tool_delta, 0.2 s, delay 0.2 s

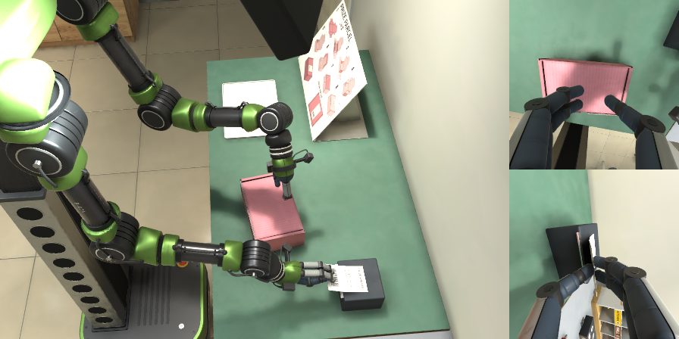R 155 1328 617, 95 31 6, 31 -95 2, 0, tips 0 -7 144, 12 5 146, -12 5 146. L 41 1251 852, 3 100 1, 21 1 -98, 30, tips 0 24 145, 12 -23 147, -12 -23 147. Base. Camera 1434, -3 80 59, 100 3 0

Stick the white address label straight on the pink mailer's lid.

R551520408500505497500t500508496i500492496m500492496 L499499500500500500501t500500500i500500500m500500500 B500500500
